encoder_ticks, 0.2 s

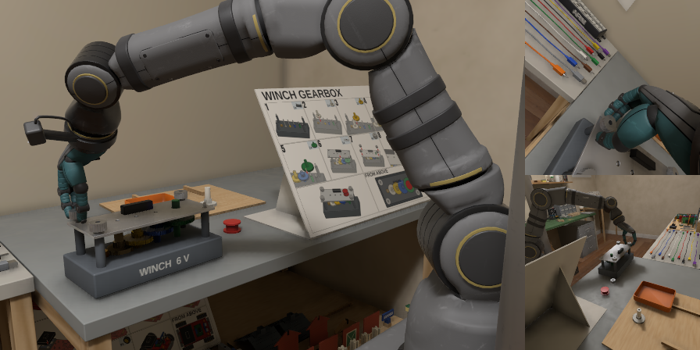R joints -42 21 -5 84 -28 51 57, 503 272 101, -3 1 -100, 99 -10 -3, 25, tips 12 21 104, 20 58 105, 5 58 105. Torso joints 387. Base. Camera -160 508 290, 73 -65 -20, -67 -75 -1
1571,2286,1991,3007,1730,2629,2693,25,12,21,104,20,58,105,5,58,105,387,0,0,2048

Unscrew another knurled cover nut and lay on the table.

1480,2449,1915,2771,1702,2945,3055,19,12,25,104,20,59,105,6,54,105,387,0,0,2048
